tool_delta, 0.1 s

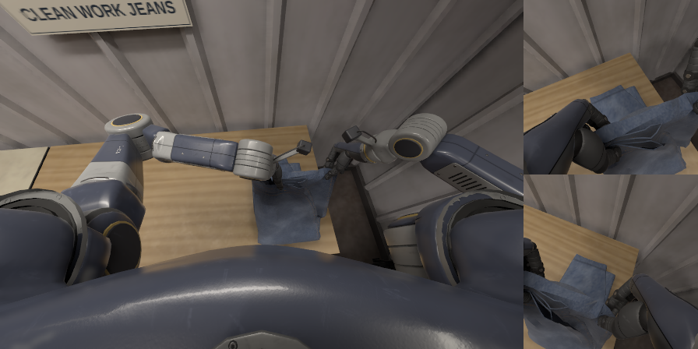R 204 487 224, -29 88 -36, -5 37 93, 4, tips 19 33 126, 22 53 126, 4 52 127, -13 47 122, -28 49 110. L 56 510 202, 35 88 -30, 13 -37 -92, 11, tips 13 -28 124, 21 -54 127, 4 -54 127, -12 -48 122, -28 -88 109. Base. Head 0 66. Camera 1673, 0 91 41, 100 0 0

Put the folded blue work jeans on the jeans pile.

R499497500500500500496t498525491i498486494m500493496l500501500 L500503500500500500489t503482495i499514495m500508496r500500500l500500500 B502501500
